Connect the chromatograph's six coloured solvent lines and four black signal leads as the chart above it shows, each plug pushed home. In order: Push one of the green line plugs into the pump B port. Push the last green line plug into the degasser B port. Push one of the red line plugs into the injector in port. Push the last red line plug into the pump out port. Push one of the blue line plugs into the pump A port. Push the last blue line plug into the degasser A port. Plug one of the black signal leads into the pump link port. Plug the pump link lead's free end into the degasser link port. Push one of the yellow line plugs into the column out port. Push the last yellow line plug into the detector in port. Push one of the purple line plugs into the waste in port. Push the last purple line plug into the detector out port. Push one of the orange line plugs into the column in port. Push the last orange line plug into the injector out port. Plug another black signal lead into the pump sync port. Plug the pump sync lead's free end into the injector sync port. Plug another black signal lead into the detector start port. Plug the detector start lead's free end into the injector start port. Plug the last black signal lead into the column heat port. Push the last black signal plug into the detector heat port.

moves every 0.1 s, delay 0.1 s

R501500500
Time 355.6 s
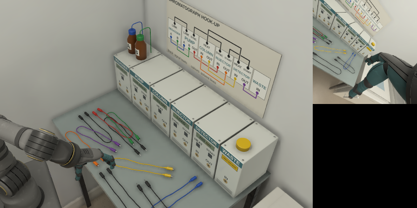C543 R456691388500600500588500547081t513490603i518589604m503590605e373671413

B503504506
B511513521
B519524538
B525531550
B525531551
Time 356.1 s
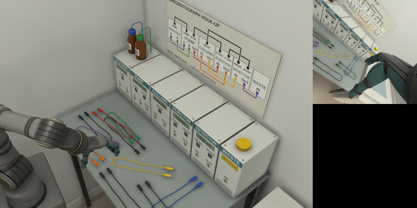C543 R460691408500600500583500555081t513490603i518589604m503590605e374671425

B521525542
B511514523
hold
hold
hold
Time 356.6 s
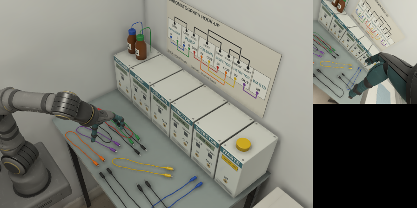C543 R461691424500600500579500561081t513490603i518589604m503590605e374671434

hold
hold
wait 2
Rm500498500
Ri498500500m500483498
Ri496500500m500460486
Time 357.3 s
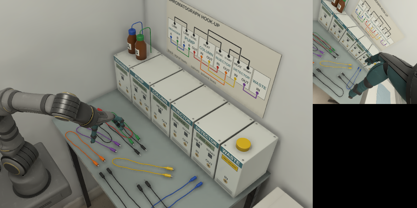C543 R461691424500600500579500561081t513490603i517589604m503585605e374671434

Ri495500500m501452466
Rm502465461
Rm502485470
hold
hold
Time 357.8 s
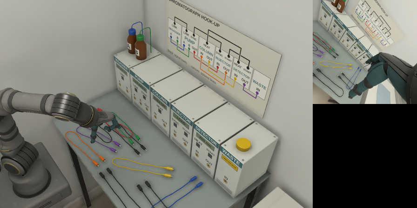C543 R461691424500600500579500561060t513489603i513587604m505537564e374671434

R501502504498495500500t500501500i500499500
R502505509495490499500t500506501i500494500
R502511518492481499500t500509499i500488493
R503516526491473499500t500512495i500489491
R504522536491467501500t500513488i500489487
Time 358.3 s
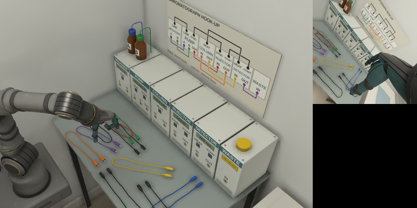C543 R461694428502600494569503573044t513499603i513574600m506537562e375671434

R505527543491464502500t500511488i501491491
R505531548492462504500t500511491i501490495
R504533550492462505500t500511496i501491499
R504534551492462505500t501510498i501490500
R504535550492462505500t501511499i500495500
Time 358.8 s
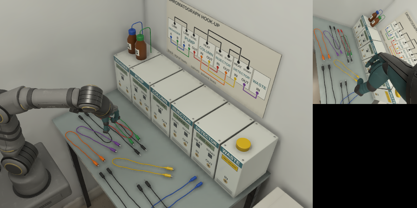C543 R462705445503599483526515595020t513516591i514560592m506537562e381672435

R503535550492462504500t501506500i500497500
R503536550492463504500t500500499i501496498m500500499
R503536549492463503500t499494500i500498500m499500500
R503536549492464503500t500499500
R504537548492464503500t501502501
